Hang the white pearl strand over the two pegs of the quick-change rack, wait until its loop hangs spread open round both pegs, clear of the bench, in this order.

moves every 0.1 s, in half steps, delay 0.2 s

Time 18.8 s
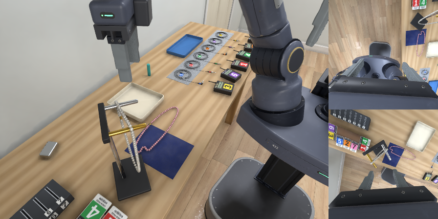C545 R486549332500600500511500599066e541503388 L566537312500600500428500569110e642494305

R506494503501500499540
R503498500500500500528
hold
hold
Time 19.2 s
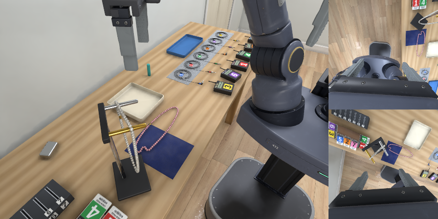C545 R488546333500600500511500599096e541503388 L566537312500600500428500569110e642494305

hold
hold
hold
hold
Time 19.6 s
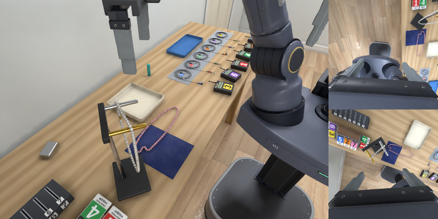C545 R488546333500600500511500599110e542503388 L566537312500600500428500569110e642494305

hold
hold
hold
hold
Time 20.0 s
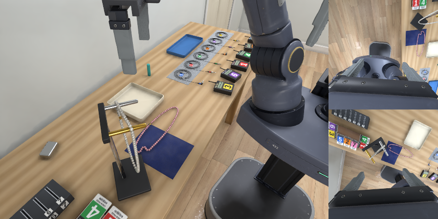C545 R488546333500600500511500599110e542503388 L566537312500600500428500569110e642494305

hold
hold
hold
hold
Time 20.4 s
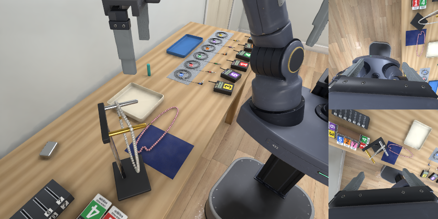C545 R488546333500600500511500599110e542503388 L566537312500600500428500569110e642494305

hold
hold
hold
hold
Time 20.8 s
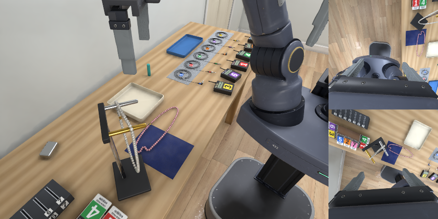C545 R488546333500600500511500599110e542503388 L566537312500600500428500569110e642494305

hold
hold
hold
hold
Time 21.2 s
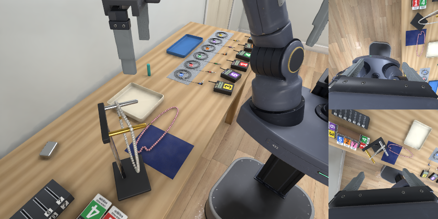C545 R488546333500600500511500599110e542503388 L566537312500600500428500569110e642494305

hold
hold
hold
hold
